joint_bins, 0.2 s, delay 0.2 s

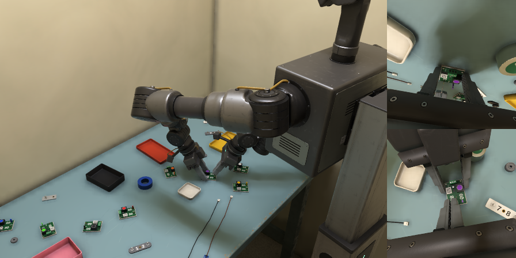R joints 11 -5 -57 101 5 -83 9, 391 128 42, 36 35 -87, 70 -71 0, 2. L joints 79 25 -123 87 -43 21 18, 431 153 16, -36 -35 -87, 71 -71 -1, 44. Torso joints 815. Base. Camera -436 889 954, 66 -52 -54, -61 -79 1

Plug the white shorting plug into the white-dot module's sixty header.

129 128 128 132 128 124 128 0 129 129 129 130 127 128 129 143 128 128 128 128
